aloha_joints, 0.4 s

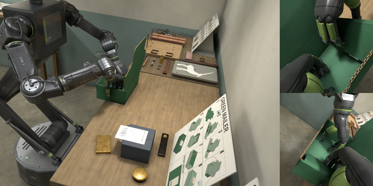R joints 53 39 -50 95 88 -76 -42, 468 -115 869, -1 3 -100, 9 100 3, 47, tips 15 16 124, 21 78 125, 4 78 125, -12 78 121, -28 80 109. L joints 53 24 -65 109 35 -85 48, 459 16 839, -7 2 -100, -92 38 7, 35, tips 15 -22 124, 21 -72 126, 4 -72 126, -12 -73 122, -27 -74 109. Torso joints 382. Base. Camera 777 -1059 1507, -14 83 -54, 97 23 10
[0.922, 0.414, -1.135, 1.897, 0.605, -1.481, 0.840, 0.37, 0.015, -0.022, 0.124, 0.021, -0.072, 0.126, 0.004, -0.072, 0.126, -0.012, -0.073, 0.122, -0.027, -0.074, 0.109, 0.921, 0.675, -0.877, 1.655, 1.542, -1.330, -0.737, 0.49, 0.015, 0.016, 0.124, 0.021, 0.078, 0.125, 0.004, 0.078, 0.125, -0.012, 0.078, 0.121, -0.028, 0.080, 0.109, 0.382, 0.000, 0.000, 0.000]

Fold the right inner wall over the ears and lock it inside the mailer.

[0.914, 0.409, -1.146, 1.873, 0.611, -1.481, 0.834, 0.44, 0.015, -0.022, 0.124, 0.022, -0.085, 0.127, 0.004, -0.073, 0.125, -0.012, -0.073, 0.122, -0.027, -0.074, 0.109, 0.911, 0.671, -0.915, 1.636, 1.518, -1.302, -0.751, 0.48, 0.015, 0.016, 0.124, 0.021, 0.077, 0.125, 0.004, 0.076, 0.125, -0.012, 0.078, 0.121, -0.027, 0.080, 0.109, 0.382, 0.000, 0.000, 0.000]
